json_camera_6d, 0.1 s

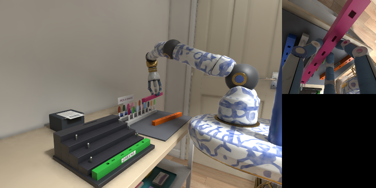R 103 -3 1170, 14 99 7, 84 -8 -53, 25, tips 0 -21 152, 16 12 150, -16 12 150. Base. Camera 325, 3 -98 -18
{"arm": {"position": [0.103, -0.003, 1.170], "rotation": [0.519, -0.130, 0.845, 0.844, -0.082, -0.530], "gripper": 0.025, "thumb": [0.000, -0.021, 0.152], "index": [0.016, 0.012, 0.150], "middle": [-0.016, 0.012, 0.150]}, "base": [0.000, 0.000, 0.000]}

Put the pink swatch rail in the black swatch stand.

{"arm": {"position": [0.095, -0.012, 1.142], "rotation": [0.402, -0.124, 0.907, 0.906, -0.087, -0.413], "gripper": 0.010, "thumb": [0.000, -0.007, 0.148], "index": [0.011, 0.003, 0.147], "middle": [-0.011, 0.004, 0.147]}, "base": [0.000, 0.000, 0.000]}
